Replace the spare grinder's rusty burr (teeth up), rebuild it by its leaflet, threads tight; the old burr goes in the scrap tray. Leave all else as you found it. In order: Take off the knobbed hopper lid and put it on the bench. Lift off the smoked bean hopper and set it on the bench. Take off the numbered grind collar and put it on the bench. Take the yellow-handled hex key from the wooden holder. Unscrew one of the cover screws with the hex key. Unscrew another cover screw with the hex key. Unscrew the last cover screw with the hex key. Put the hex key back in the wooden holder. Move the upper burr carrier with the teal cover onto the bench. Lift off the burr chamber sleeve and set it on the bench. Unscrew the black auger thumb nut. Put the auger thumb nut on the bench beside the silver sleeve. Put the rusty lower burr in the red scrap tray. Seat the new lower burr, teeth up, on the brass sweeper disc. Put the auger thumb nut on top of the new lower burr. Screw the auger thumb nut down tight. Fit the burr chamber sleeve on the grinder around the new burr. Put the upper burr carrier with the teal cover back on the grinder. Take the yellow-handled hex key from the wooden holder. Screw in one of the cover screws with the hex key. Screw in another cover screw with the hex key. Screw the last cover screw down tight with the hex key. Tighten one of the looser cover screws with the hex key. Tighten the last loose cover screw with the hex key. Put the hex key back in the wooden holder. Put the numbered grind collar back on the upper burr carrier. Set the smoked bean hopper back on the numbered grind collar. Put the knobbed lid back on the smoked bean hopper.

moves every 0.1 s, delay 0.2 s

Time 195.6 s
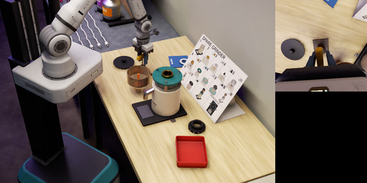C540 R511817684500600500568500426034e477675661

R500456497500502500531
R504452489500504500500
R509454479500505500500
R513461468500506500500
R515467461500507500500
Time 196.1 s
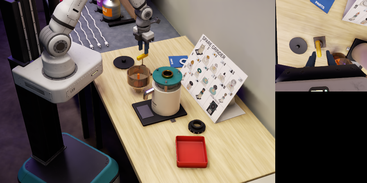C540 R513794679501600500564500423044e464661650

R516473456499507500500
R517477454499507500500
R519482453500507500500
R519485452500506500500
R519488450499506500500
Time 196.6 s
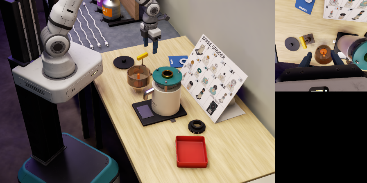C540 R522779656500600501553500415065e460654636

R519490450499507500500
R519494450499507500500
R520497450500506500500
R519503450500506500500
R518509454499506500500
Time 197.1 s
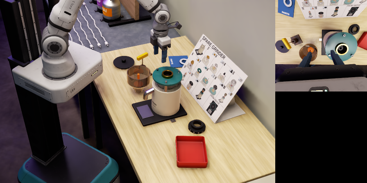C540 R532775629500600501543501410065e463655624

R513517468499505500500
R507522483499504500500
R502519494
R500512499
R500506500
